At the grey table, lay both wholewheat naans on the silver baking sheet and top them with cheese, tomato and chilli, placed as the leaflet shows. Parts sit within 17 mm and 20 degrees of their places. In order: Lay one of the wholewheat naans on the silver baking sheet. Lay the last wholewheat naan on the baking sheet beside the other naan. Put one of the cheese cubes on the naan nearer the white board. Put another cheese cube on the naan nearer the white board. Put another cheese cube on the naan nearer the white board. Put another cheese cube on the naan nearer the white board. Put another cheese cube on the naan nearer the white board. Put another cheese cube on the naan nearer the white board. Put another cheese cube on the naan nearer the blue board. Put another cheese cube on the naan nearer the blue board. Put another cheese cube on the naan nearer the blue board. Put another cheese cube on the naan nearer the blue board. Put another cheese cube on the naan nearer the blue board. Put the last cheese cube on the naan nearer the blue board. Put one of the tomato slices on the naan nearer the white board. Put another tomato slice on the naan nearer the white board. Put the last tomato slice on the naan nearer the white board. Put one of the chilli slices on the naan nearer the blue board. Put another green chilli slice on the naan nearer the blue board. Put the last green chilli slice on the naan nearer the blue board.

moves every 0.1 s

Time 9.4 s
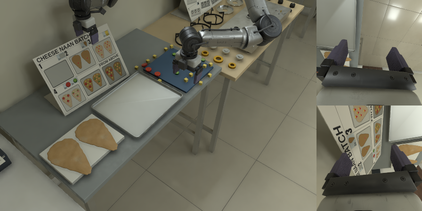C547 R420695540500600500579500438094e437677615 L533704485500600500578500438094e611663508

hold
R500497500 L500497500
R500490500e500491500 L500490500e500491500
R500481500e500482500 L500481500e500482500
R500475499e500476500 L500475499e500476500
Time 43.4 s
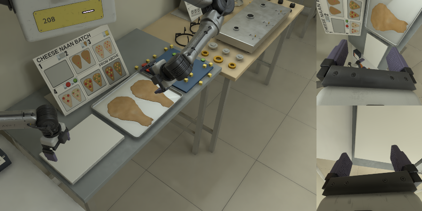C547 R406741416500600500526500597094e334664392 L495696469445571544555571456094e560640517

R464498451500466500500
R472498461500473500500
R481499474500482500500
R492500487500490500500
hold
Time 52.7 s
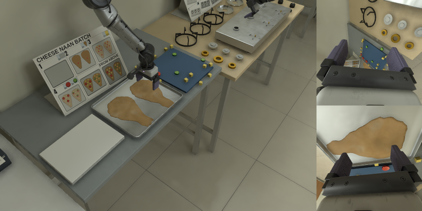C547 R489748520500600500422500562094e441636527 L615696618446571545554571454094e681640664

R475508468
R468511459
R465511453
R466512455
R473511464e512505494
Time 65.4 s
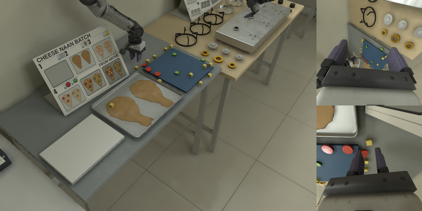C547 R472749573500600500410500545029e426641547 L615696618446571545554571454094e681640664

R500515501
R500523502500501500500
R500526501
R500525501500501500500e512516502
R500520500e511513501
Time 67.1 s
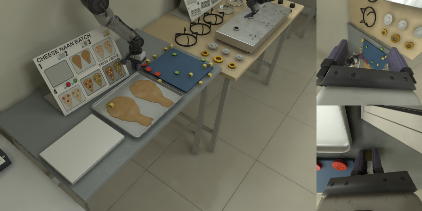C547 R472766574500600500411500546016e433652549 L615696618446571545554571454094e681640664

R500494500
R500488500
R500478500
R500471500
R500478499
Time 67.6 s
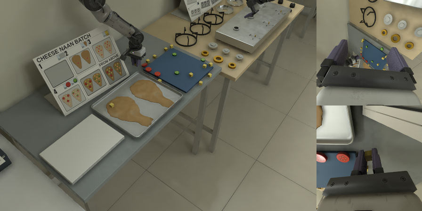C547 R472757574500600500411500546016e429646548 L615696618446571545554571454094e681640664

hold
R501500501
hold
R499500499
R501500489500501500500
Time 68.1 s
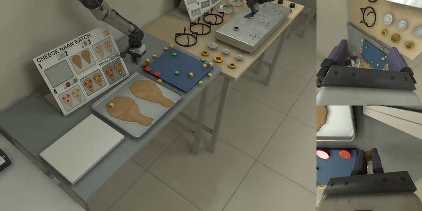C547 R472755574500600500411500546016e428645548 L615696618446571545554571454094e681640664

R503499477500502500500
R505499460500503500500
R507498447500503500500
R507498437500504500500e510487476
R504498434500504500500e512487476
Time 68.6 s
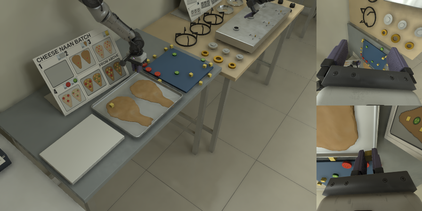C547 R474755556500600500413500549016e431640540 L615696618446571545554571454094e681640664

R497498434499504500500e510486478
R488498436499505500500
R477497439500506500500
R469497442500506500500
R462499449500506500500
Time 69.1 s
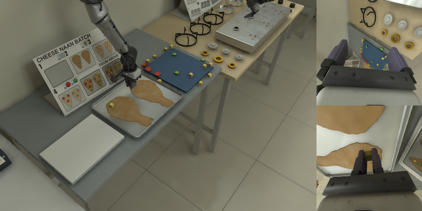C547 R469754523500600500418500557016e435633531 L615696618446571545554571454094e681640664

R459502457500506500500
R467512470500504500500
R479522482
R492525494
R497519499500500501510
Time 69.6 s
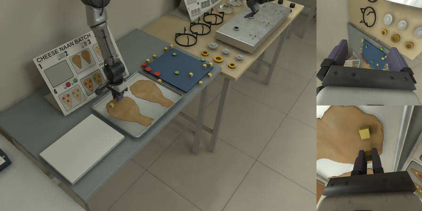C547 R453760506500600500422500562016e440636528 L615696618446571545554571454094e681640664

R499510500500500500509
hold
R500501500
hold
hold
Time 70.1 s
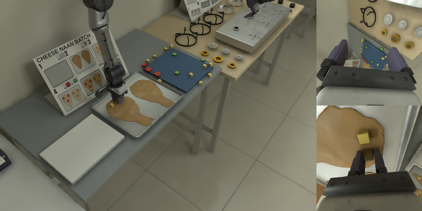C547 R453763506500600500422500562025e442639529 L615696618446571545554571454094e681640664

hold
hold
R500489500
R502478501500501500514
R510470505500506501500
R523472512500511500500
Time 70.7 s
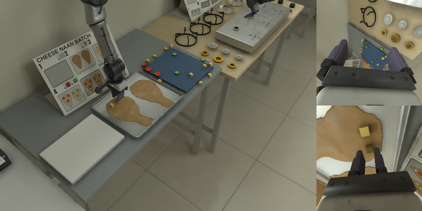C547 R453757506500600500423500563025e437632528 L615696618446571545554571454094e681640664

R539481520500519500500
R549491526500526500500
R558497530500530500500
R561497531500531500500
R561497531500532500500e515522501
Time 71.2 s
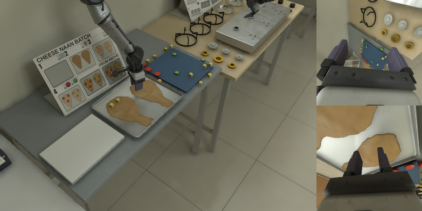C547 R476750518500600500453500588039e437635530 L615696618446571545554571454094e681640664

R560497531500532499500e518524500
R561497531500532499500
R560497531500532500500
R560497531500531500500
R560497531500531500500
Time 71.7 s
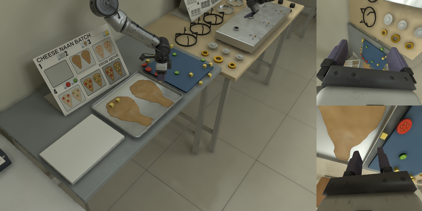C547 R507748534500600499508501600039e448650532 L615696618446571545554571454094e681640664

R561497531501531499500
R560497531500531499500e538534511
R557497530500530500500
R553497528500528500500
R542498521500522500500
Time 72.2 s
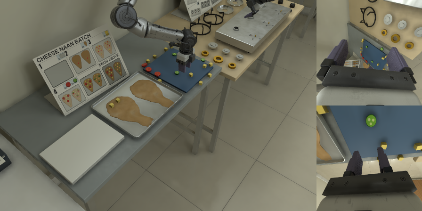C547 R540747551500600500562500579039e466667539 L615696618446571545554571454094e681640664

R528499515500515500500
R513499507500508500500
R504500502
hold
hold
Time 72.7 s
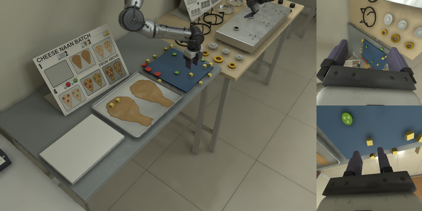C547 R547746555500600500573500569039e472671542 L615696618446571545554571454094e681640664

R501511501
R501523502500502500500
R501530503
R501529502500502499477e509507507
R500526500
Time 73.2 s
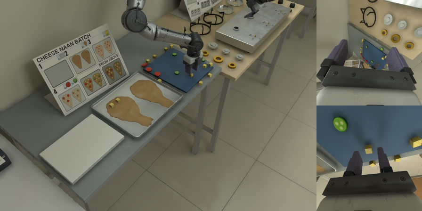C547 R548757556500600500574500567039e475674545 L615696618446571545554571454094e681640664

R500521500
R500512501
hold
hold
R500500499500500500495
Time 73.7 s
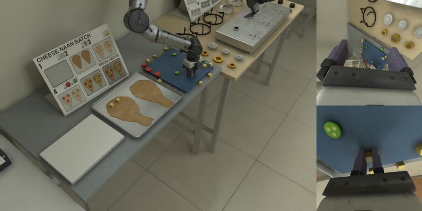C547 R548763556500600500574500567017e477676547 L615696618446571545554571454094e681640664

hold
R500499500
R500494500
R500487500
R500477500
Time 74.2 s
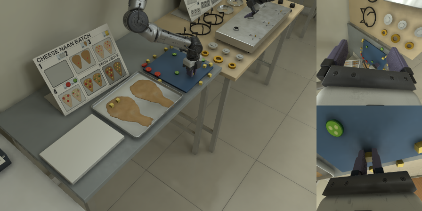C547 R548760556501600500574500567016e476675546 L615696618446571545554571454094e681640664

R500471500
R499479500
hold
R500500500
hold
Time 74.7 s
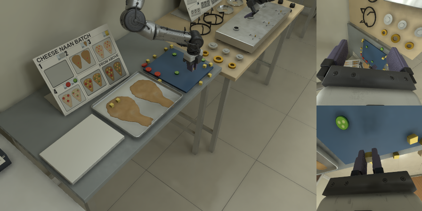C547 R548752556500600500574500567016e473673544 L615696618446571545554571454094e681640664

hold
hold
R490500494
R478500486500499500500
R462500475500498500500e471481488
R452500468500497500500e464475486
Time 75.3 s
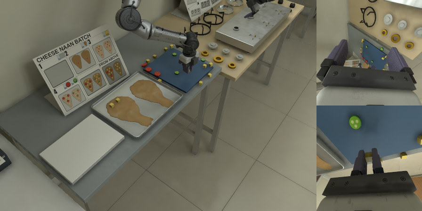C547 R540752551500600500573500568016e467670542 L615696618446571545554571454094e681640664

R444500464500497500500e459472487
R441501464500497500500e459471491
R441500463500497500500e462470493
R441500461500497500500e466469494
R441500461500497501500
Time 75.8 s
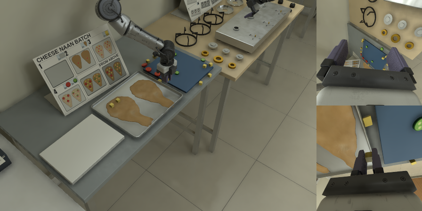C547 R510752531500600500570500572016e447654537 L615696618446571545554571454094e681640664

R440501462500497501500
R441500462500497500500
R441500462
R441500462500498500500
R442501463499497500500
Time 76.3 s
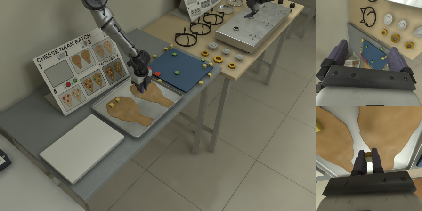C547 R480753512500600501566500575016e436642536 L615696618446571545554571454094e681640664

R444501464499496500500
R447504466500496500500e499493496
R460514474
R474523483
R489525494
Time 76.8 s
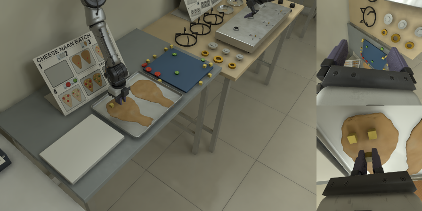C547 R458756497501600500563499578016e437642535 L614696618446571545554571454094e681640664

R497520498500500501510
R500512500500500501506
hold
hold
hold
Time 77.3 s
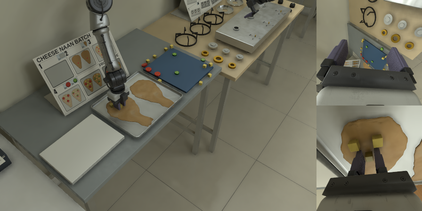C547 R456763496500600500563500578022e441647536 L615696618446571545554571454094e681640664

hold
hold
hold
R501489500
R501478503500500500517
R504470514500499500500
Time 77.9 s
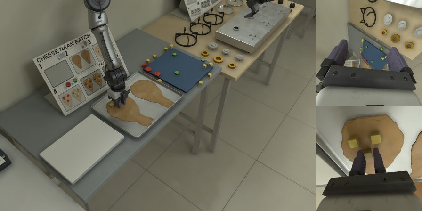C547 R456760497500600500563500578022e438643536 L615696618446571545554571454094e681640664

R510472530500498500500
R518483547500497500500
R523493558500496499500
R526499565501496499500
R525499566501496500500
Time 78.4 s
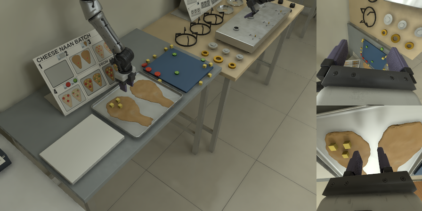C547 R464751517500600500559500581039e427635541 L615696618446571545554571454094e681640664

R525499565500496500500
R525499565500496500500
R525500565500496500500e500514513
R525500564500496499500
R525499564500496499500
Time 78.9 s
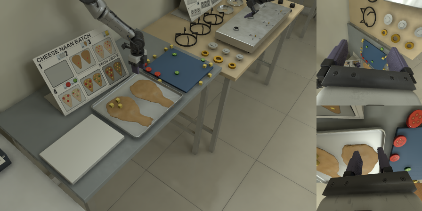C547 R476750550500600500553501585039e426641548 L615696618446571545554571454094e681640664

R525499564501496500500
R525499564500496500500
R525499563500496500500
R523499562500497500500
R522499557500497500500e514528522
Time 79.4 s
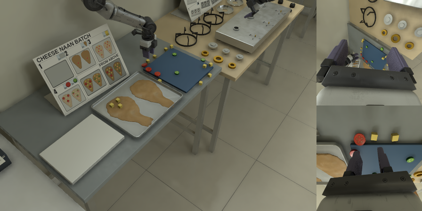C547 R490750586500600500547500588039e430655560 L615696618446571545554571454094e681640664

R517499545500497500500
R512499530
R505500515
hold
R500500500
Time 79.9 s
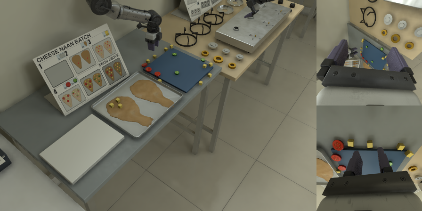C547 R496749600500600499544500590039e433662567 L615696618446571545554571454094e681640664

hold
hold
hold
R501507500500501500500
R502515501500503500500
R503523501500506500500
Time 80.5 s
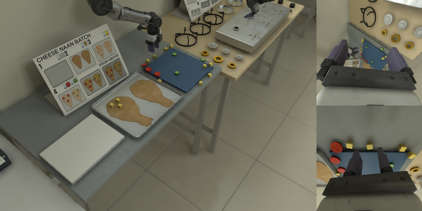C547 R496752600500600500546500589039e435663567 L615696618446571545554571454094e681640664

R503526501500507500500
R502524501
R501520501501501500477
R500516500
R500514500500500500500
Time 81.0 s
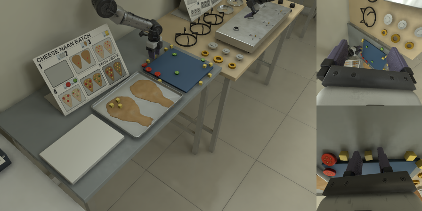C547 R497764600500600500551500586039e439668570 L615696618446571545554571454094e681640664

R500508500
R500503500
hold
R500500500500500500493
hold
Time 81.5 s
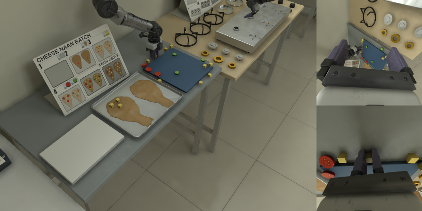C547 R497766600500600500551500586016e440669571 L615696618446571545554571454094e681640664

hold
R500500500500500500496
R500497500
R500491500
R500482500
R499473500e490490492
R500474500
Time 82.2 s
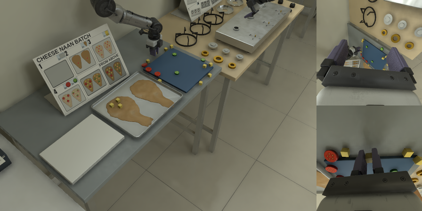C547 R497759601500600500551500586016e437666570 L615696618446571545554571454094e681640664

R500486499
hold
R500500501
hold
R498499494
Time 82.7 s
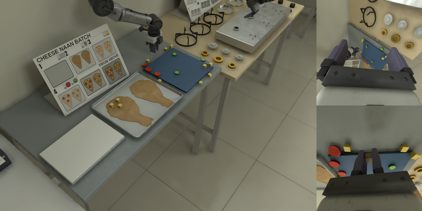C547 R497755600500600500551500586016e436665569 L615696618446571545554571454094e681640664

R495500484500501500500
R489500468
R484499453500502500500
R481498441500502500500
R480498436500502500500
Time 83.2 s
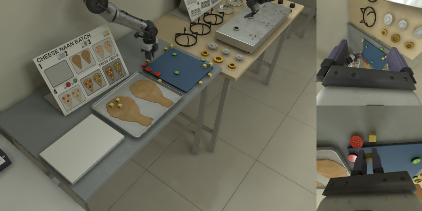C547 R490755579500600500554500584016e431657560 L615696618446571545554571454094e681640664

R479499435500502500500
R479499435500502500500e494474473
R478498434500502500500e497476475
R479498434500502500500e498478478
R478498435500503500500e500481481
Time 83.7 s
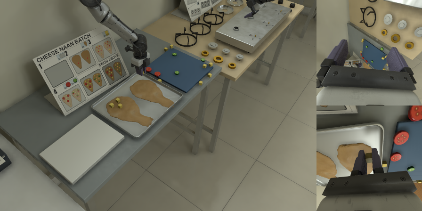C547 R480754549500600500556499583016e429644547 L615696618446571545554571454094e681640664

R478499435e502484481
R479498435499502500500
R479498435499502500500
R478498436500502500500
R478499435500502500500
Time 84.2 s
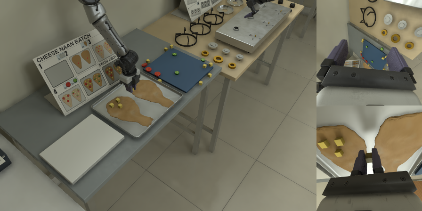C547 R469753516500600500560500580016e431638538 L615696618446571545554571454094e681640664

R480499437500503501500
R481500440500503500500
R485507450500502500500
R488519464
R494525481
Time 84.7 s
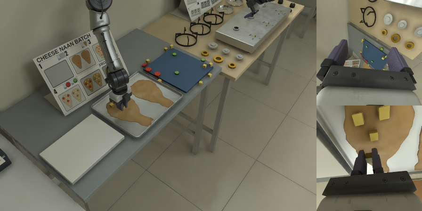C547 R460758487501600501563499578016e441644532 L615696618446571545554571454094e681640664

R498524494
R499516500499500501510
R500508501499500500506
R500502501500500500500
hold
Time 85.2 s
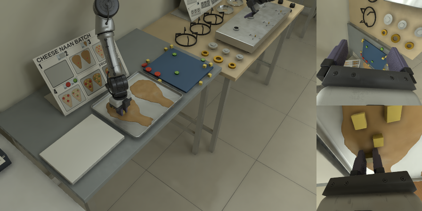C547 R459763486500600500563500578022e448650533 L615696618446571545554571454094e681640664

hold
R500500500
hold
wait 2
R500489500
R502478502500500500517
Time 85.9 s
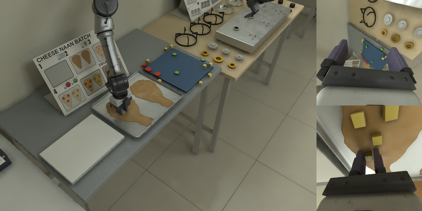C547 R460762487500600500563500578022e447649533 L615696618446571545554571454094e681640664

R511471507
R525473515500501500500e482474495
R541482524500502500500
R551492530500502500500
R557499535501502500500
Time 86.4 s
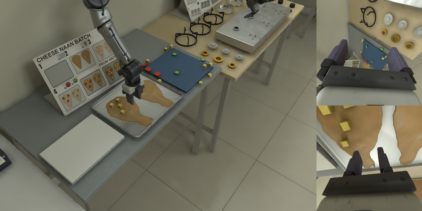C547 R474751495500600499564501577039e439640531 L615696618446571545554571454094e681640664

R559500536501503500500
R558499535500503500500
R558499535500503499500
R558499535e523518498
R558499534500502500500e527519497
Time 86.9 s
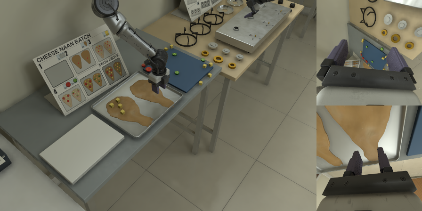C547 R507750515500600500568500574039e447648531 L615696618446571545554571454094e681640664

R558499533500503500500e530522499
R557500535e532525501
R557499536500502500500e535525503
R558499535500503500500e539525504
R558499535
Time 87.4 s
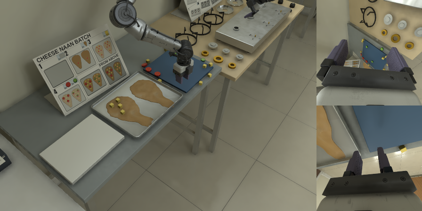C547 R537750533500600500571500570039e465660531 L615696618446571545554571454094e681640664

R557499534500502500500
R557499535500503500500
R558499534e549520512
R555499533501502500500e549517512
R551498530500502500500e546513514
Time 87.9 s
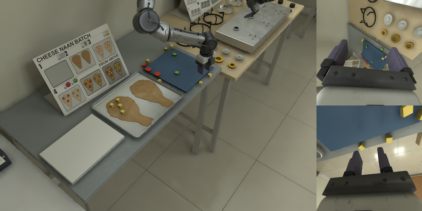C547 R565749550500600500574500567039e489671537 L615696618446571545554571454094e681640664

R539499524500502500500e536510513
R527499517
R512500508
hold
hold
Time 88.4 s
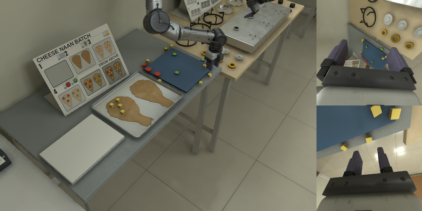C547 R575749556500600500575500566039e500674541 L615696618446571545554571454094e681640664

hold
R500507500
R501515501
R501523502
R502526502
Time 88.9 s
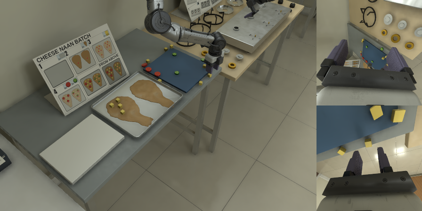C547 R575756556500600500575500566039e502675544 L615696618446571545554571454094e681640664

R500525501
R500520501500500500477
R500516500
R500514500
R500508500
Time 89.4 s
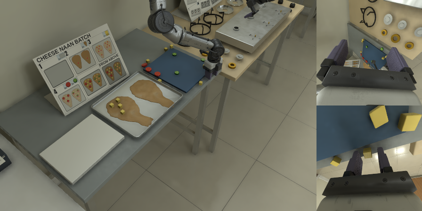C547 R575765557500600500575500566039e505678548 L615696618446571545554571454094e681640664

R500503500
hold
R500500500500500500491
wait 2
R500500500500500500496
R500497500
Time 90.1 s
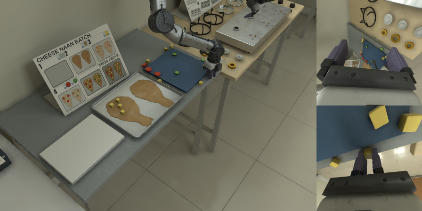C547 R575766557500600500575500566016e506678549 L615696618446571545554571454094e681640664

R500491500
R500482499e494494489
R500472499
R500474500
R500486500
